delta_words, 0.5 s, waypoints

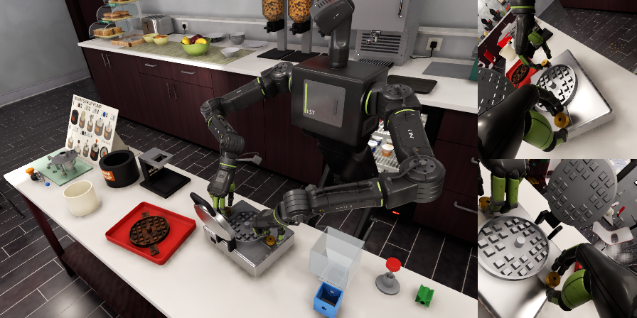R -103 735 826, 0 100 -1, -49 0 -87, 30, tips 15 24 124, 23 70 125, 6 69 125, -10 41 58, -22 41 53. L 40 734 675, 2 100 -2, 74 -3 -67, 29, tips 14 -25 124, 24 -69 125, 6 -69 125, -10 -42 56, -22 -42 51. Base. Camera 1626, -4 54 84, 100 8 0

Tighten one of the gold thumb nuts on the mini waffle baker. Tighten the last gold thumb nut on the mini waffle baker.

R left 2 up 1 near 1 tipnear 1 ccw 39 open 1t500500500i500500500m500501500r500499507l500499505 L left 1 up 1 away 1 ccw 39 tipleft 1 open 3t501501501i500500500m500499500r500501506l500502506 B500500500
